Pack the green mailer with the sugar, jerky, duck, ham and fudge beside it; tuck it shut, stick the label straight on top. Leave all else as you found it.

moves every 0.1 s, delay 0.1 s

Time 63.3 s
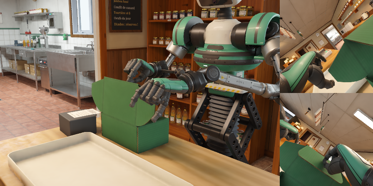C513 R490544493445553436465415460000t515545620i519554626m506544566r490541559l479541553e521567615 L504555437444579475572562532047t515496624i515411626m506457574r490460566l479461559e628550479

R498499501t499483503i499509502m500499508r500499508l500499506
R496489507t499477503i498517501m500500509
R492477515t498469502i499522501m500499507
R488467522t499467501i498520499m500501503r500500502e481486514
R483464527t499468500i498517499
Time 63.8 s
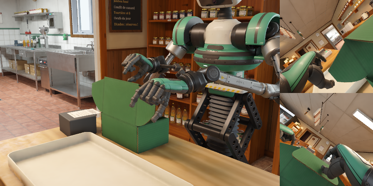C513 R487536499445553436465415459026t515518623i517575627m506543574r490540566l478539559e516564618 L503555437444579475572562532047t515496624i515411626m506457574r490460566l479461559e628550479

R474475530502499499500t500469498i499515499
R464491530504498497500t500477497i499511499
R457507526506497495500
R455519520507496494500t500495499e483474533
R455525516508495494500t499510503e483472528
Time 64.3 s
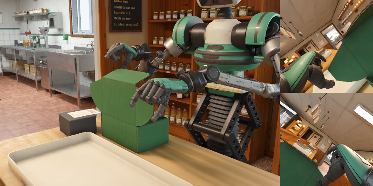C513 R469533512451561438462421451066t516486621i515591626m506544574r490540566l478539559e506553634 L503555437444579475572562532047t515496624i515411626m506457574r490460566l479461559e628550479

R456526513508494494500t499515504i500499500
R456527510508494494500t500514503
R455527507508495494500t500509501
R456528501508496494500
R460527493508496495500i500499500
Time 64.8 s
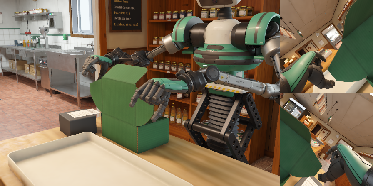C513 R447548516464575444460434437049t515503624i515590626m506544574r490540566l478539559e498539639 L503555437444579475572562532047t515496624i515411626m506457574r490460566l479461559e628550479

R476520485506497496500t500501500
R493512481503498498500
R502506485
hold
hold
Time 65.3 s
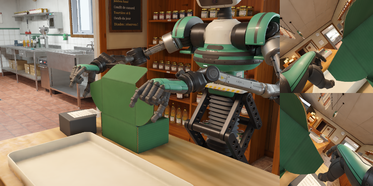C513 R441554510468579447460439432048t515504624i515589626m506544574r490540566l478539559e495536631 L503555437444579475572562532047t515496624i515411626m506457574r490460566l479461559e628550479

hold
hold
hold
hold
R502500499
hold
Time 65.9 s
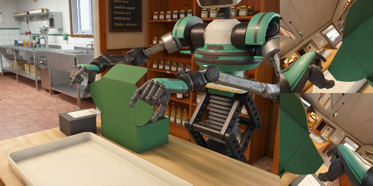C513 R441554510468579447460438432048t515504624i515589626m506544574r490540566l478539559e495537631 L503555437444579475572562532047t515496624i515411626m506457574r490460566l479461559e628550479

hold
hold
R504499494 L495500504
R509499488 L490500508500501500500
R510500487 L490500509
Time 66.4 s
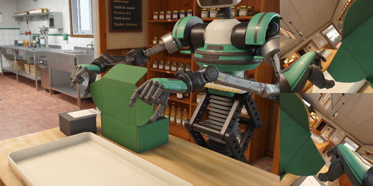C513 R443554508468579447460439432048t515504624i515589626m506544574r490540566l478539559e496538629 L501555439444579475572562531047t515496624i515411626m506457574r490460566l479461559e626550480

R508500491 L493500508
R508500497 L499500508t501500500
R511499502t505501500 L504499510
R514500505 L508500513t506499501
R517500507t509502501 L510500516t507498501
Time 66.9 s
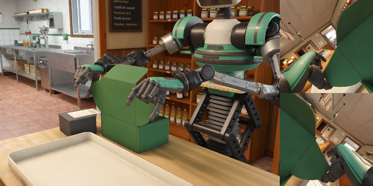C513 R447554507468579448460439432049t509502623i515589626m506544574r490540566l478539559e497539630 L502555443444579475573561530049t510497624i515411626m506457574r490460566l479461559e627552481

R521500507t510503501 L511500519t509498501
R524499506t511503501e504504511 L510499522t510497501
R526499504501500498500t511504501e503503509 L508499524t510497501
R525499502501501497500e503503505 L506499524503499499500t508496500
R522498498500501492500t506504501e501502500 L502498522508500498500
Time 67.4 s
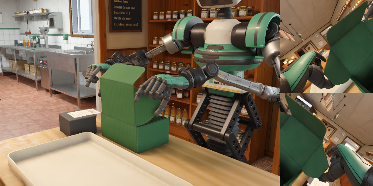C513 R458554511469580449459440431048t518504624i515589626m506544574r490540566l478539559e498541635 L507555453444579476573561531047t517496625i515411626m506457574r490460566l479461559e632555484

R517496496499500488500 L499496518512500499500
R510497497500500491500t502502501 L498497511509500499500t502499500
R505498499500500496500t501501500 Lt501500500
R502499500t499500500 L501499502501500500500t499501500
L501499501
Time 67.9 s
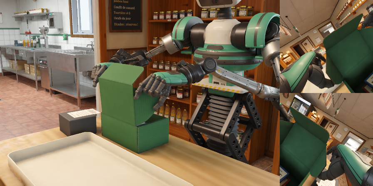C513 R463553510479583448453445431045t519506625i515589626m506544574r490540566l478539559e498541635 L506554459445582486574556538045t519494624i515411626m506457574r490460566l479461559e631556484

R501499500500500498500t498499500 L500499501502500500500t498501500
R504498497499498489500 L498498505512501499500t499501500
R507497494498495478500t499499499 L497497510523502499500t499501500
R506497494497494470500t500499499 L497497509530505499500
R504499495497493467500t500499499 L496499506533507499500t501501500
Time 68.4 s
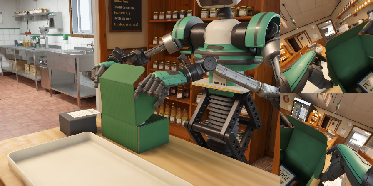C513 R466553508504584446443457430047t515505624i515589626m506544574r490540566l478539559e496537633 L505553462446583511576543549047t514495624i515411626m506457574r490460566l479461559e628554483

R504500494496491467500 L494500504533509499500
R505501492496490468500 L492501506531510499500
R506502490496490471500t502500500 L491501508528511500500
R509502490495491477500 L492502510523510502500
R513506499489492491500 L501506512510508510500t502500500
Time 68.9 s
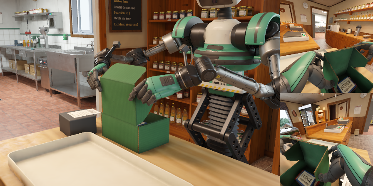C513 R470553503554565446441483421048t514504624i515589626m506544574r490540566l478539559e496539624 L501554467452564560585517550047t514496624i515411626m506457574r490460566l479461559e619552483

R517510509482495504500t503501501 L511511515498505519500
R518514515478497513500 L517513516490503523500
R517515516478499516500 L517514515486501524500
R513516513481500518500 L514515512485500522500
R510516511483500518500t500501500i499500500 L512515509485500520500t501499501
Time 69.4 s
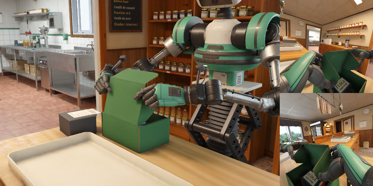C513 R478559509546553429452447430047t516505625i515590626m506544574r490540566l478539559e508555631 L508560474434553553575554540048t516496624i515410625m506457574r490460566l479461559e629566496

R508514509486500515500t499505500i500495500m500500499r500500499l500500499 L509513507487500516500
R506513507489499512500t499509500i500491500m500500497r500500497l501500497 L508512505489501513500t501499500
R504514506492497509500 L507514503492504509500
R503516506494495506500t500507500m500500497r500500497 L506516501494505507500t499495500i500506500m500500499r500500499l500500499
R502512505497496503500t500503500m500500497r500500497l500500498 L503511500497504504500t499491500i501509500m500500497r500500497l501500497
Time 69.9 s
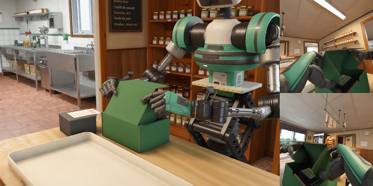C513 R480566512538547421467427440040t515512625i515589625m506544571r490540563l479540557e519566629 L512567475425547547562574525046t517494624i515410625m506457574r490460566l479461559e628572506

R501506502499498501500t501500500i500495500m500500497l500500498
Rt501498500i500497500m500500497r500501498l500501498 Lt497496500i500508500m500500497r500500497
Rt500496500i500499500m500500499l500501500 Lm500500497r500500497l500500498
Rt500495500m500500501r500501501l500500501 L501500498t499499500i500505500
R500502500m500500502r500500502l500499502 L505493490t499502500i500502500m500500499r500500499
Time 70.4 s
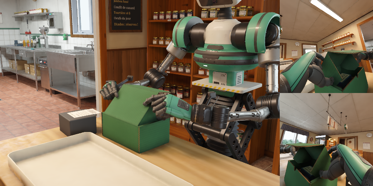C513 R480567513539547421469425441037t516514625i515587625m506544568r490541561l478540555e520566628 L512568475425546548562575524037t516487625i515414625m506457569r491460561l479461555e628572506

R500503500i499500500m500500503 L510484482t499506500i500498500m500500503r500500502l500500502
Rr500500502l501500502 L514471481498498498500t499509500i500494500m500500505r499499504l500500504
Ri500499500 L514461488495495496500m500500505
Rt498494500m500500501 L510454500490488492500r500500502
L504453511486483489500r500500502l500500501e537477470
